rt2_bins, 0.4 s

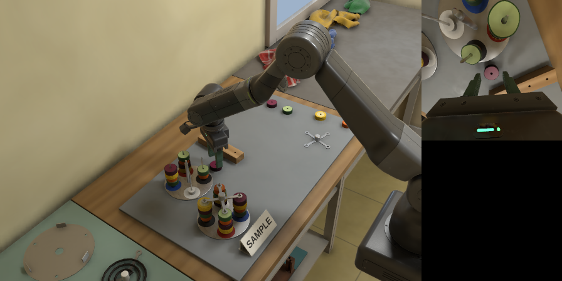R 669 51 49, 0 0 -100, 87 -50 0, 49. Base. Camera -3 862 983, 50 -59 -63, -79 -60 -6

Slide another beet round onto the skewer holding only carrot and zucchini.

0 128 128 126 128 128 128 140 128 128 128
